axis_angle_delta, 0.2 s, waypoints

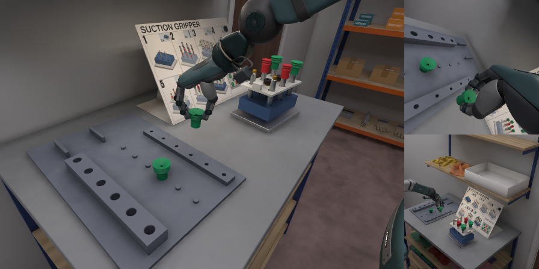R 567 165 113, 7 -12 -99, 89 46 0, 26, tips 15 25 124, 24 65 125, 6 67 125. Base. Camera 224 507 365, 57 -62 -54, -71 -70 5

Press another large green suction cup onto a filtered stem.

position: -0.7 -5.3 2.0; rotation: 0.00 0.00 -1.00 5.0; gripper: 1.1; thumb: 0.3 2.5 -0.7; index: -0.2 -1.3 -0.4; middle: -0.1 -1.2 -0.5
